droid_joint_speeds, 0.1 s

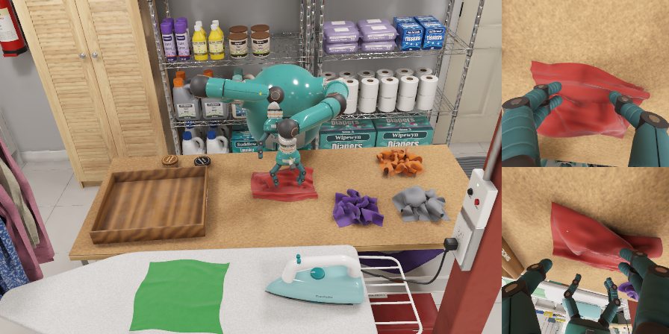R joints 147 56 -90 115 92 -83 -20, 504 -49 113, 43 -3 -90, -29 94 -18, 100, tips 0 -59 145, 12 58 147, -12 58 147. L joints 137 28 -90 44 -69 94 -36, 631 1 75, -1 0 -100, 16 -99 0, 69, tips 0 44 145, 12 -42 147, -12 -43 147. Torso joints 333. Base. Camera 1967 -32 1102, -81 -6 -58, -4 100 -5

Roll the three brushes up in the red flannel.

[-0.03, -0.14, -0.02, -0.28, 0.10, 0.00, 0.34, 0.21, 0.000, 0.000, 0.000, 0.000, 0.000, 0.000, 0.000, 0.000, 0.000, -0.09, -0.20, 0.03, -0.38, 0.02, 0.12, -0.59, 0.45, 0.000, 0.000, 0.000, 0.000, 0.000, 0.000, 0.000, 0.000, 0.000, 0.001, 0.000, 0.000, 0.00]
